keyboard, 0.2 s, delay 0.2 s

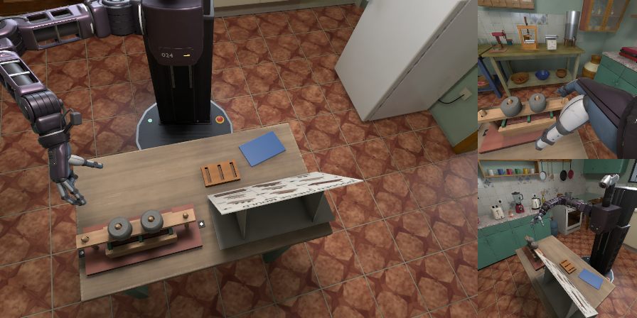R -285 748 300, 59 79 -15, -26 1 -97, 81, tips 13 -11 103, 20 88 105, 5 90 105, -9 34 56, -18 32 50. Base. Camera 986, 9 88 46, 99 -11 0

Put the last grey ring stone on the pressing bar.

> a4 r3 w6
